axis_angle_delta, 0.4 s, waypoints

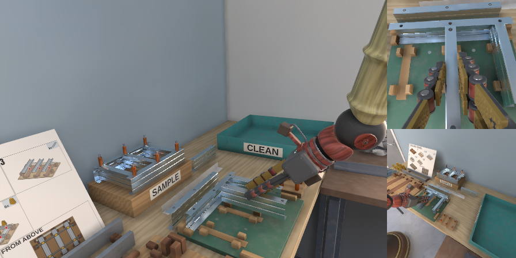R 381 -570 80, 69 -26 -68, -36 -93 0, 18. Base. Camera 378 24 431, 23 -93 -30, -97 -22 -7

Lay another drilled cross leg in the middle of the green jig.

position: 1.3 -0.4 -1.5; rotation: 0.11 0.14 0.98 0.5; gripper: 0.0
